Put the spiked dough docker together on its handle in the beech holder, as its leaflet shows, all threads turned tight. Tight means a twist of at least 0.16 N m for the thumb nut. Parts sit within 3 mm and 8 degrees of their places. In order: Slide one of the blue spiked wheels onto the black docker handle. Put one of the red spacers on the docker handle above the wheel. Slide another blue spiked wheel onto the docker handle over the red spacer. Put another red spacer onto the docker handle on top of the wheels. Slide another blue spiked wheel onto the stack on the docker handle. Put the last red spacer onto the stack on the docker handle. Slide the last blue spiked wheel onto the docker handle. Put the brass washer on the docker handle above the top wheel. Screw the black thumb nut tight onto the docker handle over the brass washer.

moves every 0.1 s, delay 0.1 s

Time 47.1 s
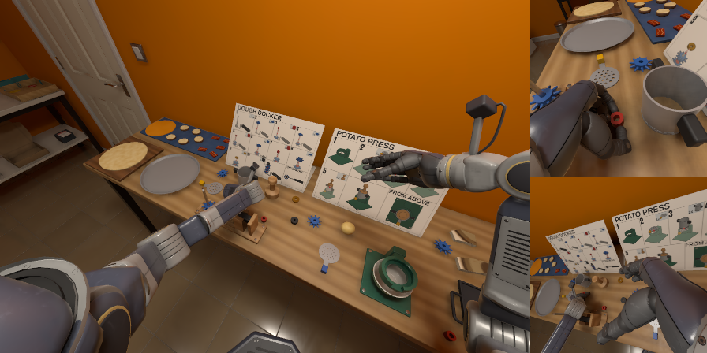C546 R556578334416550522544538581096t515488623i521606624m504606625r487607622l472604602e600609260 L466672392513588545596500472012t517472606i517434607m506457574r490460566l479461559e437614301 E511546

Lt500495500i500504500
Lt500500499i501505499
Lt500499499i500502500
Lt500500499i500502499
Lt501494498i501504498m500500498r500500498l500500498
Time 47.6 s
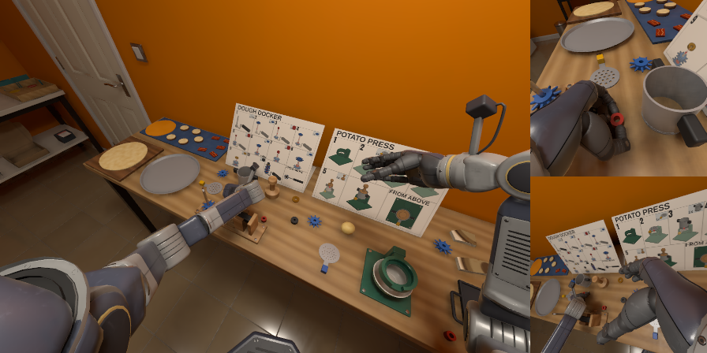C546 R556578334416550522544538581096t515488623i521606624m504606625r487607622l472604602e600609260 L466672392513588545596500472009t517471606i518438608m506457574r490460566l479461559e437614301 E511546

Lt501492497i501507496m500500497r500500497l501500497
L499498499i501507497m500500497
L499493499t501492497i501508497m500500497r500500497l501499497
L499485499m500500497r500500497
L498474498501501500500m500500497l500500498e490496503
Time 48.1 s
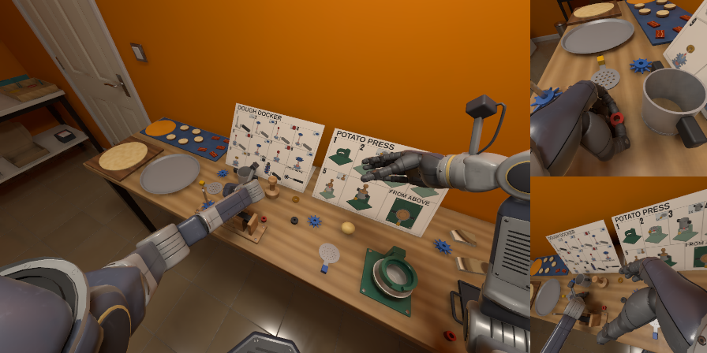C546 R556578334416550522544538581096t515488623i521606624m504606625r487607622l472604602e600609260 L466668392513588545596500472007t518469606i518438608m506457569r490460562l479460555e436613301 E511546

L496465497500503500500m500500497r500500497l500500498e484495501
L492457494500508500500e478497496
L489452491500512500500i502509496m500500497r500499497l500499498e471498491
L484453487500515500500e468499486
L480455485500517500500e466499482
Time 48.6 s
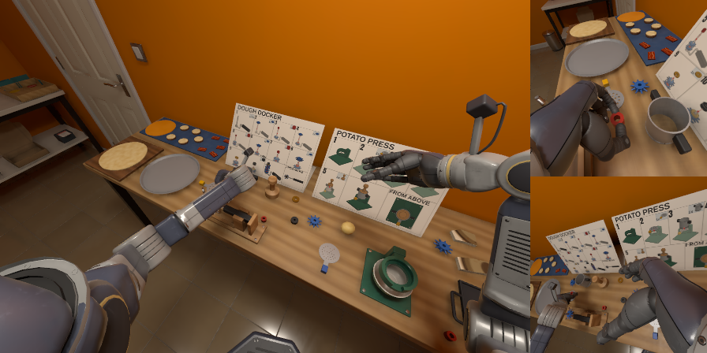C546 R556578334416550522544538581096t515488623i521606624m504606625r487607622l472604602e600609260 L462645388520588543590501456007t518469606i518438608m506457565r490459558l479459552e422612297 E511546

L477461482500518500500m500499498r499499499l500499499e466499477
L474466479500518500500e467499473
L470471476500518500500e468499469
L467476474500518500500m500499499r500499499e469499465
L465483472499517500500e473500459
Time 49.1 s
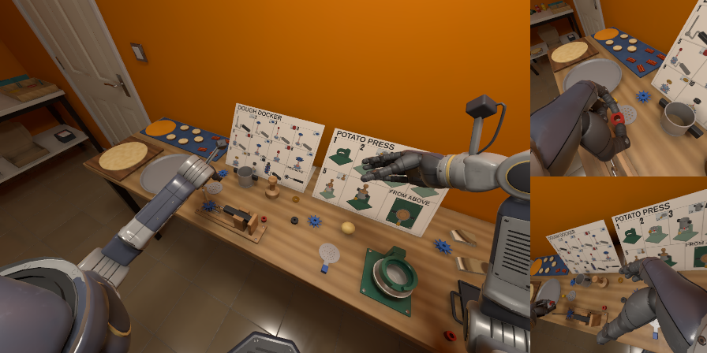C546 R556578334416550522544538581096t515488623i521606624m504606625r487607622l472604602e600609260 L447627376533588534570501428008t518469606i519438608m506455563r490458557l478458551e404612281 E511546

L464493472499516500500e480501456
L473508479500513499500e489505460
L483520487500509499500e498508470
L492522493e503507482
L498517497500502501500
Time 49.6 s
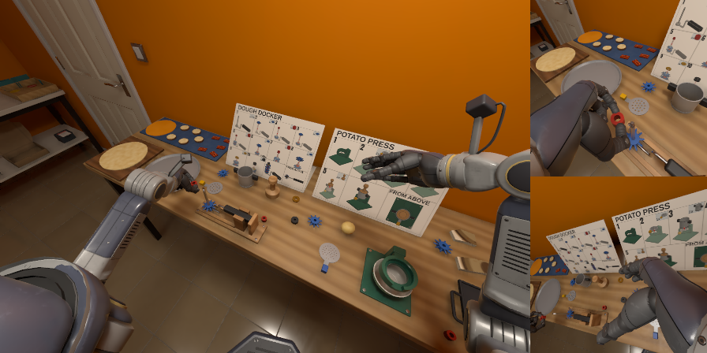C546 R556578334416550522544538581096t515488623i521606624m504606625r487607622l472604602e600609260 L435632366540588526554500416008t518469606i519438608m506455562r490458556l478458551e400615262 E511546

L500508499500501501500
hold
hold
L505500503
L511501507
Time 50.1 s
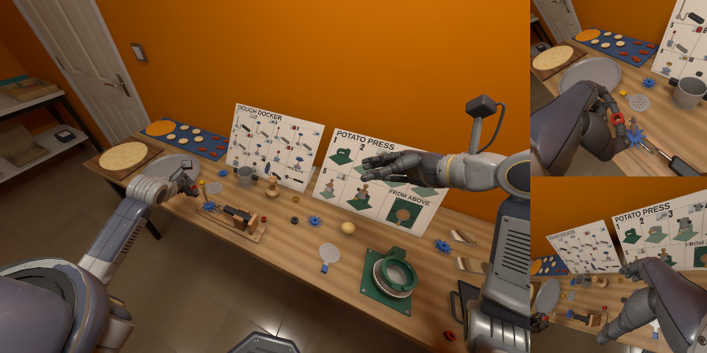C546 R556578334416550522544538581096t515488623i521606624m504606625r487607622l472604602e600609260 L437634367540588525553500415008t518469606i519438608m506455562r490458556l478458551e401616262 E511546

L513501507
L511502506
L506502503
L502502500
L500503499
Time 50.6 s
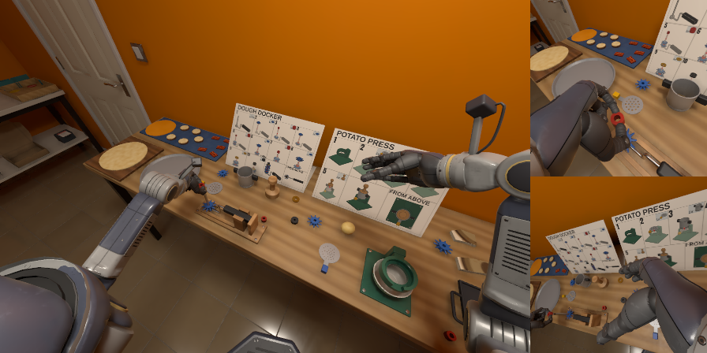C546 R556578334416550522544538581096t515488623i521606624m504606625r487607622l472604602e600609260 L440636370540588525553500415008t518469606i519438608m506455562r490458556l478458551e402616266 E511546

L500504499
L500504499
L500505499
L500507499
L500509499
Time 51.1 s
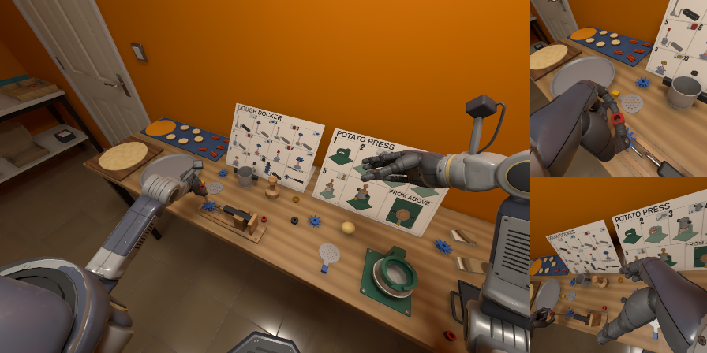C546 R556578334416550522544538581096t515488623i521606624m504606625r487607622l472604602e600609260 L441639370540588525553500415008t518469606i519438608m506455562r490458556l478458551e403617265 E511546

L500513499
L500517499e504503496
L500523499e505505494
L500529499e508508492
L500529498e509508493
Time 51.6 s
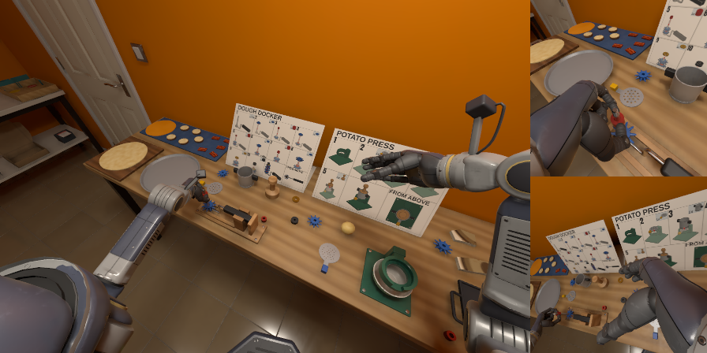C546 R556578334416550522544538581096t515488623i521606624m504606625r487607622l472604602e600609260 L441652370540588525553500415008t518469606i519438608m506455562r490458556l478458551e406620261 E511546

L500526498e508506494
L500521499e507504496
L500516499e506503498
L500510499e504503499
L500506499e502502500
